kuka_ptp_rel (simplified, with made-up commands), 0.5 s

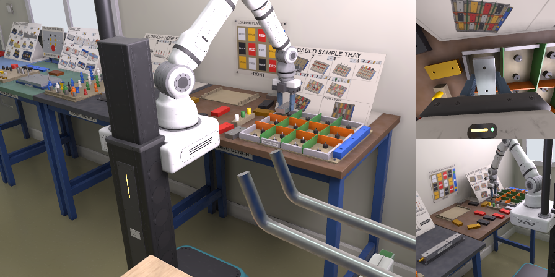R joints 20 38 108 0 33 -18, 545 -173 62, 1 0 -100, -4 -100 0, 42. Torso joints 555. Base. Camera -989 -978 673, 71 58 -40, 61 -79 -6

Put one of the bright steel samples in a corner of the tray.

PTP_REL {A1 0.00, A2 1.32, A3 0.16, A4 -0.01, A5 -1.47, A6 -0.50}
GRIP(31.8)
